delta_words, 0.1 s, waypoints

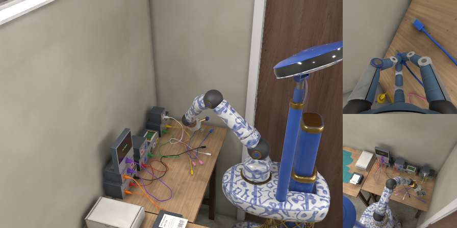R 111 1300 1873, 26 67 69, -24 74 -63, 4, tips 0 -5 144, 12 4 146, -12 4 146. Base. Camera 2189, -2 54 84, 100 4 0

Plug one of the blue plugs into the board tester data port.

R right 0 tipaway 0 close 1t500509495i478492486m523491485 B500500500
